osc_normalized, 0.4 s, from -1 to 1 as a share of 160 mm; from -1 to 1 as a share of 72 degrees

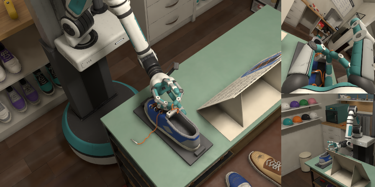R 653 16 158, 94 -34 -4, -34 -92 -21, 3, tips 0 -8 133, 89 -29 145, 8 7 133, -3 9 134, -90 -29 145. Base. Camera 1087 -420 1114, -48 33 -81, 66 75 -8

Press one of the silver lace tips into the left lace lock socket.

[-0.007, -0.003, -0.065, 0.000, 0.000, 0.000, 1.00, 0.000, 0.000, 0.000, 0.000, 0.000, 0.000, 0.000, 0.000, 0.000, 0.000, 0.000, 0.000, 0.000, 0.000, 0.000, 0.000, 0.000, 0.000]
